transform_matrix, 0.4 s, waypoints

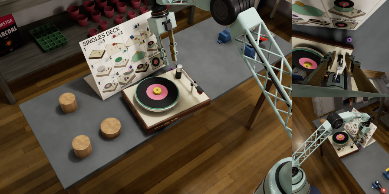R 870 13 141, -43 0 -90, 0 -100 0, 43. Camera 0 806 1207, 52 -38 -76, -58 -81 1
matrix: 0.904 0.000 -0.427 0.870 0.000 -1.000 -0.001 0.013 -0.427 0.001 -0.904 0.141; gripper: 0.043

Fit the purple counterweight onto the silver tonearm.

matrix: 0.905 0.001 -0.426 0.888 0.000 -1.000 -0.002 0.014 -0.426 0.002 -0.905 0.194
